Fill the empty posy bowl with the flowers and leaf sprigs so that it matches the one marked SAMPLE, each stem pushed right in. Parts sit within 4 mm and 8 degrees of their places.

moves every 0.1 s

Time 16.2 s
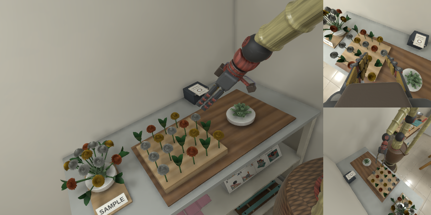C536 R520623416447579532552500585058e599505321

R501518499e499521501
R502519499e499521501
R502519499e499521502
R501519499e499520502
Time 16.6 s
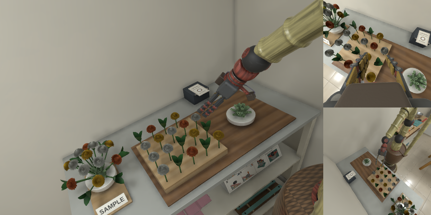C536 R520632416447579532552500585058e599513321

R501517500e499520502
R501518499e499520502
R502517499e499520501
R501514499e500518500
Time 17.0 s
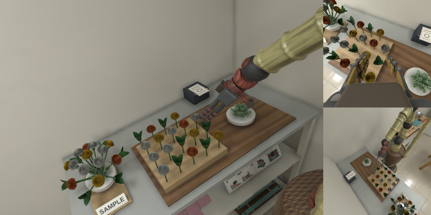C536 R520639416447579532552500585058e599521321

R501509500e500515499
R501505499e500509500
Re499504501
hold
hold
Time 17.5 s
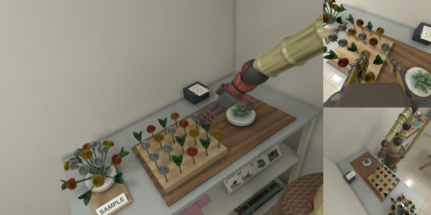C536 R520642416447579533552500585058e599526320

R501503501
R500507502
R500515503
R499520503
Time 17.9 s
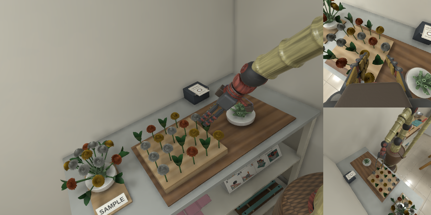C536 R519645417447579532552500585058e598527323

R500523502500500500500
R501521500
R502515499
R502509499
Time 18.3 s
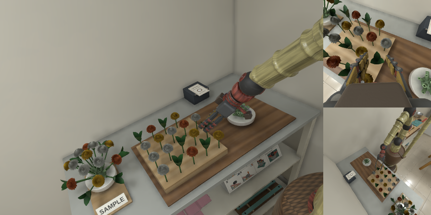C536 R519655418448579532552500585058e595531327

hold
hold
hold
R501499499500500500472
hold
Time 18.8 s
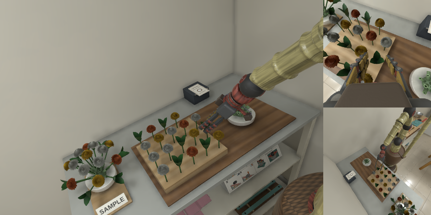C536 R519656418448579532552500585058e595532327

hold
hold
hold
hold
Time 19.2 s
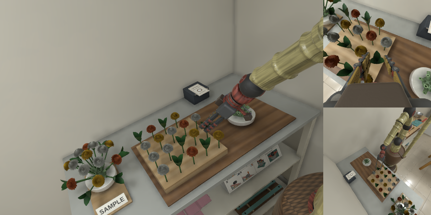C536 R519656418448579532552500585045e595532327

hold
hold
R501495499
R501490499
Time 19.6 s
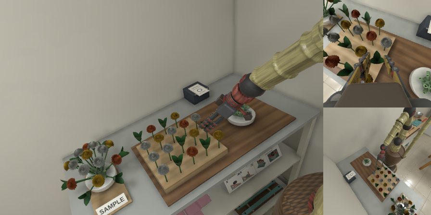C536 R519655418448579532552500585045e595532327

R501481499
R501472499
R502469501500499499500
R503473503501498497500
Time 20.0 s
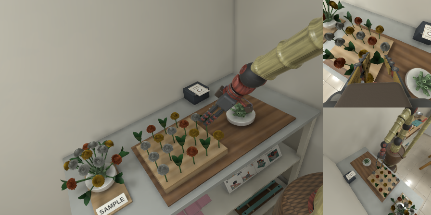C536 R520644418448579532551499586045e597527323

R502479504502496492500
R499484504503493488500
R496489505504491485500
R495493504505491483500
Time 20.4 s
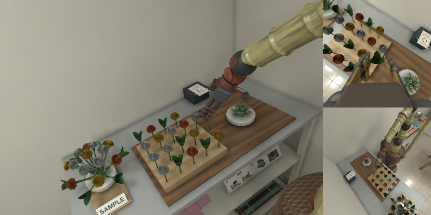C536 R519639420460586531541487590045e596522325

R495495503505490483500
R496497503504490483500
R497499503503490483500
R498500503503490483500
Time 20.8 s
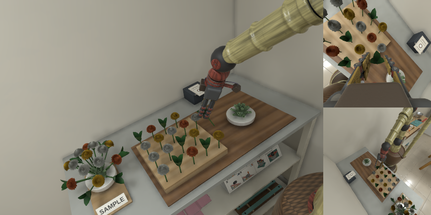C536 R517639422478593530523475594045e591521330

R498501503502489483500
R499501503501489483500
R500503503501489483500
R501504503500489483500
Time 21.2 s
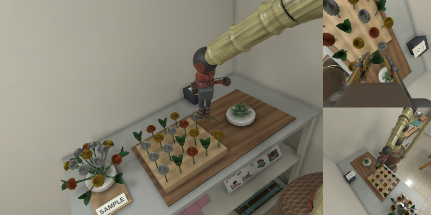C536 R516640423496596529500471596045e584522336

R502505503500489483500
R503506503499490484500
R504507503498490484500
R505507503498489483500
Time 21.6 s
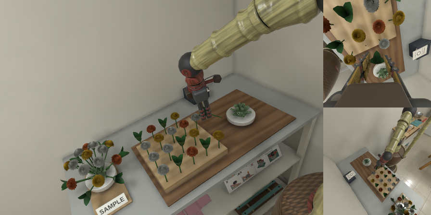C536 R517643425512595527482475595045e575524343

R506509503497489483500
R507511503497489483500
R508513504496490484500
R509517503496490484500
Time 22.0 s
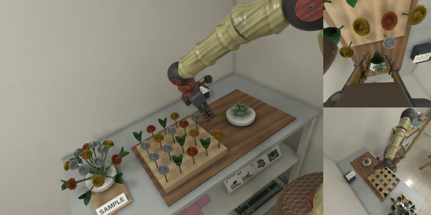C536 R519649427533591525461489591045e566529350

R509520503496491486500
R509522504497493489500
R510518504498496493500
R511512504499498497500
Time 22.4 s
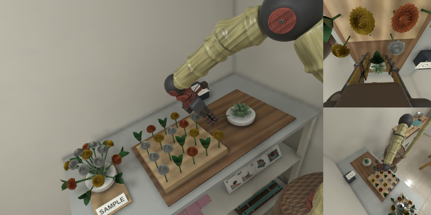C536 R522657428543587524452500588045e558534356

R510505503
hold
hold
hold
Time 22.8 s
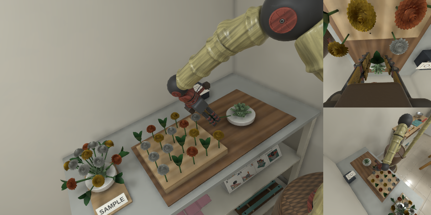C536 R525659429544587524452500588045e558534357

hold
hold
R501498500500500500500
hold
hold
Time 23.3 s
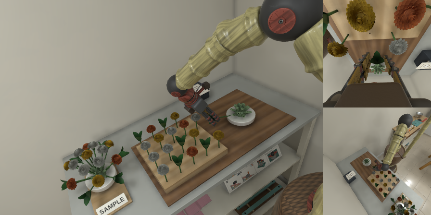C536 R524659429544587524452500588045e558535357

hold
R505500501
R508501503
R509501505
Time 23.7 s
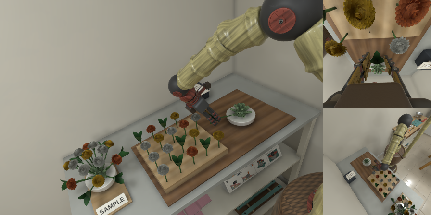C536 R526659430544587524452500588045e559535357

R507501505
R507501504
R507501503
R507501502
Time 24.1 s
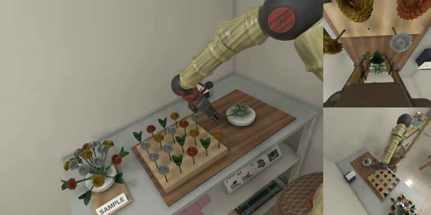C536 R528660432544587524452500588045e559535358

R507501502
hold
hold
hold
R503499501
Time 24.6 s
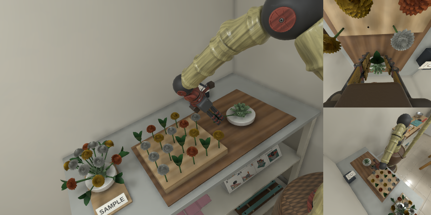C536 R530661433544587524452500588045e560535359

R506501502
R509502504
R510502504
R509501503
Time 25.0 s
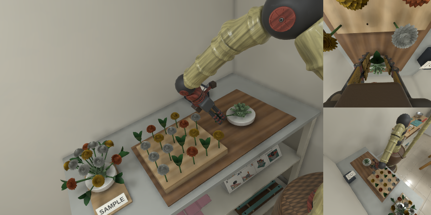C536 R533662434544587524452500588045e561535359

R506501502
R503500501
R502499500
hold
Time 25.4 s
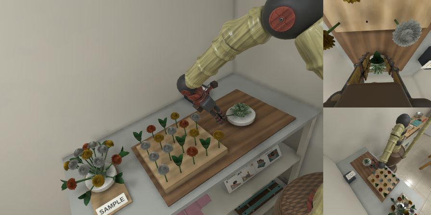C536 R534663435544587524452500588045e561535360

hold
R502499499500500500513
hold
hold
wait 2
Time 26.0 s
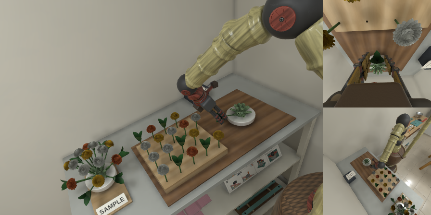C536 R534663435544587524452500588046e561535360

hold
hold
hold
R500496499
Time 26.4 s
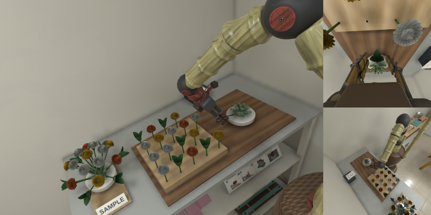C536 R534663435544587524452500588058e561535360

R498491498
R493483495
R487474492501500501500
R480468491502502504500
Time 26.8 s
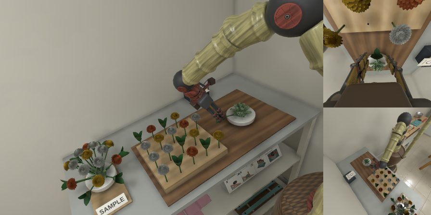C536 R530656433543587525452499588058e562533357

R474465492503505508500
R470470493503507511500
R469477494504509514500
R469485494504510516500
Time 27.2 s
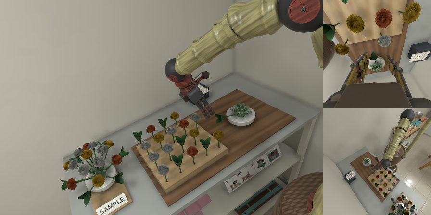C536 R517645431531591526463487592058e564530352

R469488494504510517500
R469491494503510517500
R468493494503510517500
R468496494503511517500
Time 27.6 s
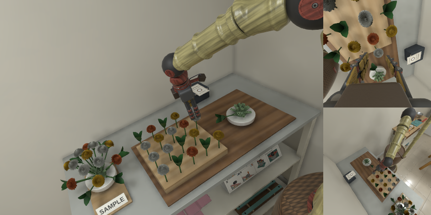C536 R503642429513595528481475595058e566528349

R468497493502511517500
R468498493501510517500
R468499493500510517500
R468499494500510517500
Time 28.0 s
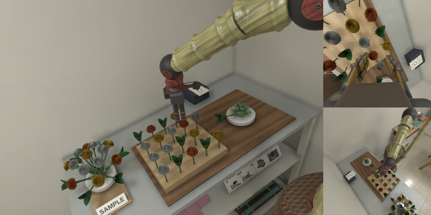C536 R489642427496596529503471596058e566528347

R468499494500511518500
R468498493499511518500
R468499493498510518500
R468499494498510517500
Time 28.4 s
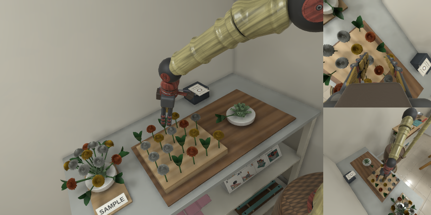C536 R475642425477592531524475594058e566528346

R469500494498510517500
R468499494497509518500
R468499493496509518500
R467500493496509517500
